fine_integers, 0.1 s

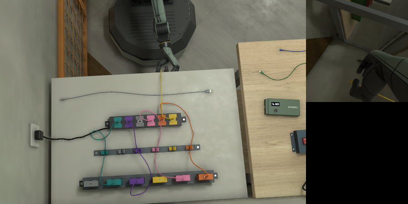R 520 29 542, 80 -50 -32, 53 85 1, 10, tips 23 36 129, 23 77 131, 8 53 90, -14 48 80. Base. Camera 989 -57 2269, -20 1 -98, 6 100 0
51988,2949,54240,5382,18328,-3740,987,2260,3573,12861,2334,7672,13085,812,5269,9005,-1368,4839,7963,0,0,0

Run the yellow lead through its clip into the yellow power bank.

52045,2607,55177,5400,17978,-3836,1019,2269,3548,12775,2390,7701,13115,812,5309,8983,-1369,4826,7926,16,0,4
